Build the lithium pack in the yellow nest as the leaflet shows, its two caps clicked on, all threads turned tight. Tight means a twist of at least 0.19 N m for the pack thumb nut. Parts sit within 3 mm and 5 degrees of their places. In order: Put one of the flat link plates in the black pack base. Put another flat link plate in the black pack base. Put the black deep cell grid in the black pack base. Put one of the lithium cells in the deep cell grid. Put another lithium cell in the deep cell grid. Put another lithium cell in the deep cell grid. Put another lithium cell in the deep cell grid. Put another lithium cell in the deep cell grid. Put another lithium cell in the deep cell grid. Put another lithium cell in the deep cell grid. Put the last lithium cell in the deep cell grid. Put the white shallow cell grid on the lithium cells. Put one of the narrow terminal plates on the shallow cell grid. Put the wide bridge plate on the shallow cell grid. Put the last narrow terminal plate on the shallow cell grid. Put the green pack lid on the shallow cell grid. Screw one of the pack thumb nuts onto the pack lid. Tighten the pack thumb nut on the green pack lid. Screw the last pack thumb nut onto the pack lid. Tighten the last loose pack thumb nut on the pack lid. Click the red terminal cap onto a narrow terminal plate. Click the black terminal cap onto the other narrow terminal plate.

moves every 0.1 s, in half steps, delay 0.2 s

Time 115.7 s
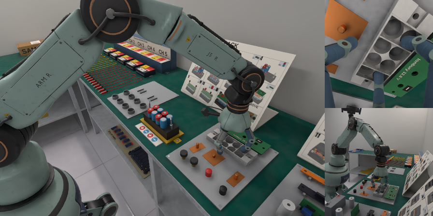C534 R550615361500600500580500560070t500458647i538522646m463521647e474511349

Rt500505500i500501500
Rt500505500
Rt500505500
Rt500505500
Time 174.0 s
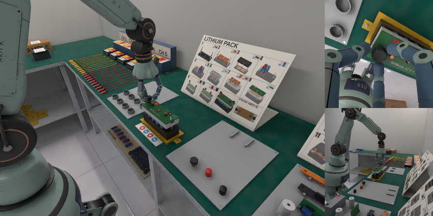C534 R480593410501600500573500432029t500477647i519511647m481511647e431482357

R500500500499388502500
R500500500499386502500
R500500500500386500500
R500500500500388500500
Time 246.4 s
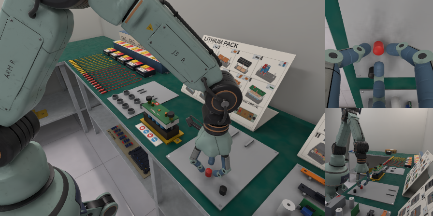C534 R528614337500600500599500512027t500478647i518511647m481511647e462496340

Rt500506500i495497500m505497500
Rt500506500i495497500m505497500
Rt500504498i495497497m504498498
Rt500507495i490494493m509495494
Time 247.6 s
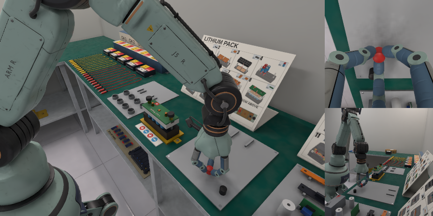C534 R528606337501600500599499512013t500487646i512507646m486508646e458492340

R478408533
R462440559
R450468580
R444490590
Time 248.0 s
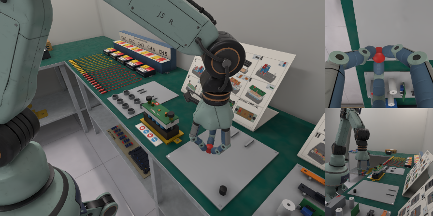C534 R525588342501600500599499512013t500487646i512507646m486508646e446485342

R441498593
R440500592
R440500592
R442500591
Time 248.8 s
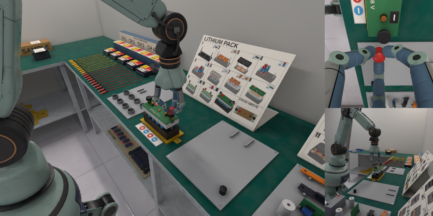C534 R499586381501600500599499512013t500487646i512507646m486508646e431480349

R446502586
R458506568
R473510545i486493492
R487508520
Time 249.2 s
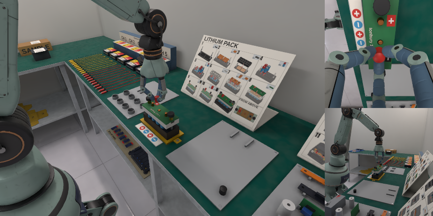C534 R487586400501600500599499512013t500487646i512507646m486508646e429480352

hold
R500500500
hold
hold
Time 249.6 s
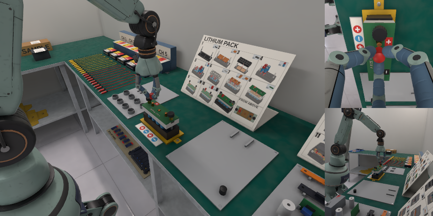C534 R484587404500600500599500512013t500487646i512507646m486508646e429480353

hold
R500514500498500499500
R499528502
R499530502
R500524500
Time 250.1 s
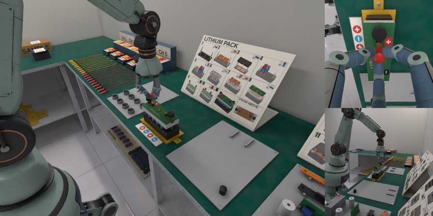C534 R484589404501600500599499512013t500487646i512507646m486508646e430481355

R500522500
R500518500
R500510500
R500504500
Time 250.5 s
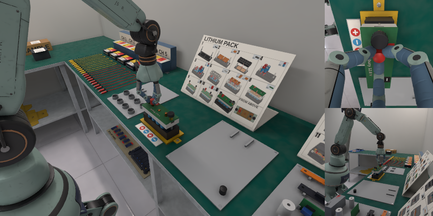C534 R484595404501600500599499512013t500487646i512507646m486508646e432482356

hold
hold
R500504500t500512494i482491490m518491490
R500510500t500521487i472485479m528485480
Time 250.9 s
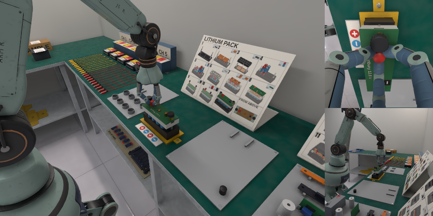C534 R484596404501600500599499512013t500487646i512507646m486508646e433482356

R500514500t500527482i466481470m534481471
R500516500
R500520500i467482472m535481471
R500524500m534481472
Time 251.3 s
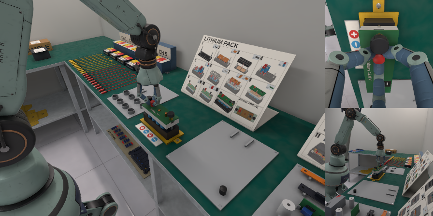C534 R484597404501600500599499512011t500488645i510506645m487508645e433483357

R501528498t500526482i468481472
R501532498
hold
hold
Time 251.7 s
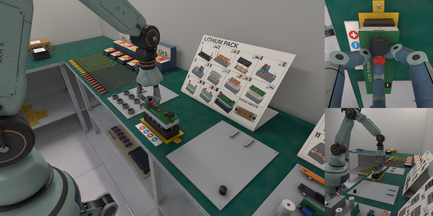C534 R484598405501600500599499512010t500488644i511504644m487508645e433483357

hold
R502518501t500521488i472487481m528483480
R502510501t500516492i479491487m521486487
R503504499t500510496i485495493m515490492
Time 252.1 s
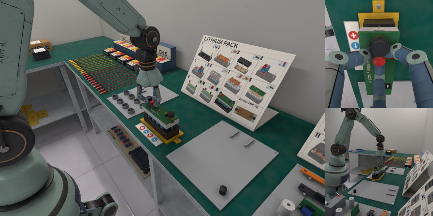C534 R484598404501600500599499511010t500488644i511503644m487509645e433483357

R500500500t500504499i493499498m507495497
R500494500t500502500i497501500m503498499
R500490500
hold
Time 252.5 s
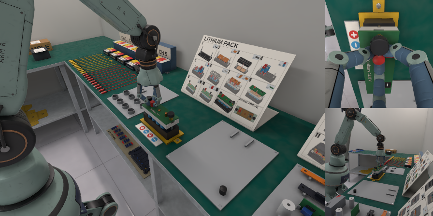C534 R484597404501600500599499512013t500486646i513504646m486509646e433483357

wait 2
Rt500502499i498499499m502499499
Rt500500499i500499500m501500500
Rt500498500i502501500m498501500
Rt500496500i504502500m496502500
R500498500
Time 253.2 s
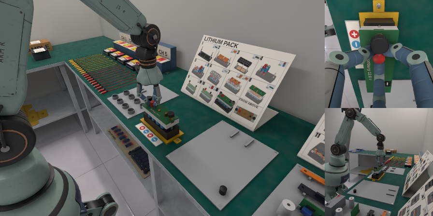C534 R484596404501600500599499512016t500485646i514505647m485510647e433482357

Rm499501500
Rm501499500
hold
hold
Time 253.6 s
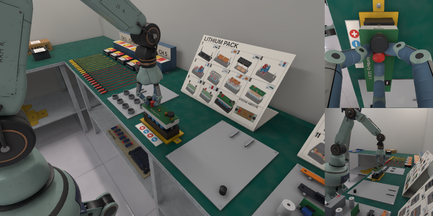C534 R484596404501600500599499512022t500481647i517507647m483510647e433482356

hold
R501480498
R504460493
R518458469500492500500t500499500i500501500
R537468440500484500500t500497500i502503500m498501500
R548482424500478500500t500497500
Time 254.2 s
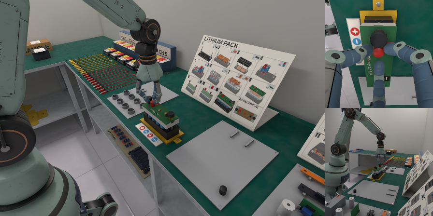C534 R485591403501600500599499513022t500481647i517507647m483510647e430481353

R551494414497474501500
R553500413497472501500
R555502412500470500500i500501500
R555504412500470500500
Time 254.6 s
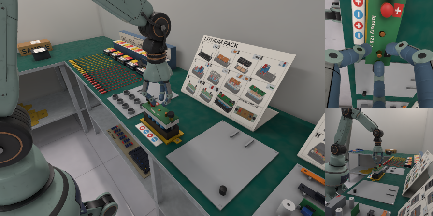C534 R495587386501600500596500529027t500478647i519510647m482511647e431480349

R553508415498472499500
R553516415498470499500
R552522417498470499500
R551526414498472499500
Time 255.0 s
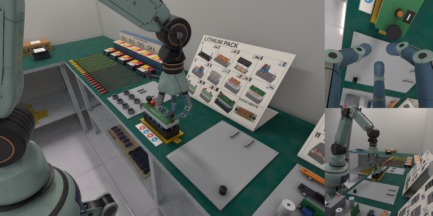C534 R507588367500600501587499549027t500478647i519511647m481511647e436481347

R553528415498472499500
R552530417498470499500
R552530417498470499500
R552530417498472499500
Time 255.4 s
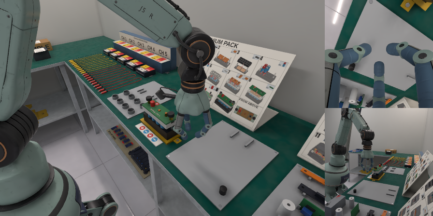C534 R518594349500600500574500567027t500478647i519511647m481511647e447486343

R552530417500472500500
R549532422500470500500
R543536428498470499500
R528538454498472499500
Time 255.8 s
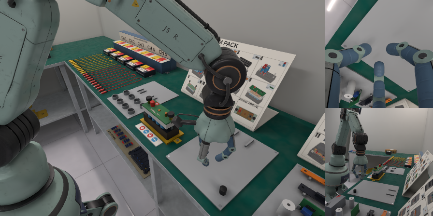C534 R530601331500600501558499582027t500478647i519511647m481511647e459492337

R514538478498474499500
R504524493498484499500
hold
hold
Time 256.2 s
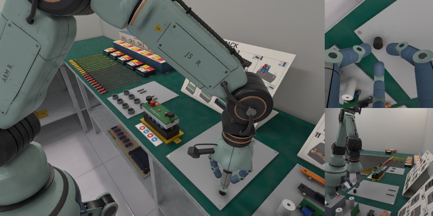C534 R535609322500600500540500591027t500478647i519511647m481511647e465497334

hold
R499512502
R499522502
R500528500
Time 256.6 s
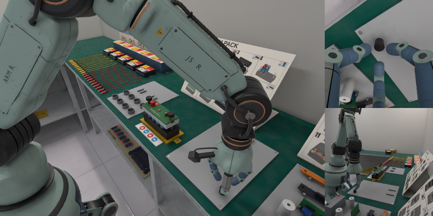C534 R535610322500600500539500592027t500478647i519511647m481511647e465497334

R500528500t500505500i495497500m505497500
R500520500
R500510500t500505500i495497500m505497500
R500504500t500505500i495497500m505497500
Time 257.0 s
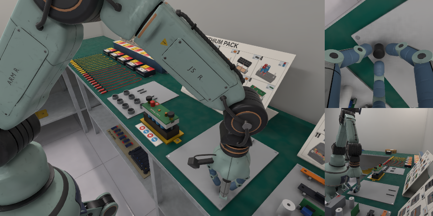C534 R535615322500600500539500592020t500482647i516509647m484509647e467500334

Rt500505500i497498500m505497500
Rt500503498i495497497m504497497
Rt500506496i490494494m509494494
Rt500510494i486492491m514492491
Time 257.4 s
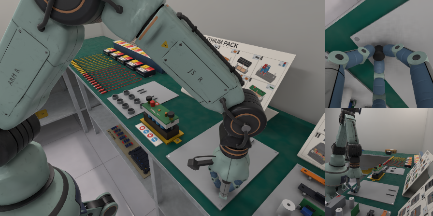C534 R535616322500600500540500592015t500484647i514508648m487508648e467500334

Rt500511494
R500496500t500511495
R500478500m512492493
R500456500
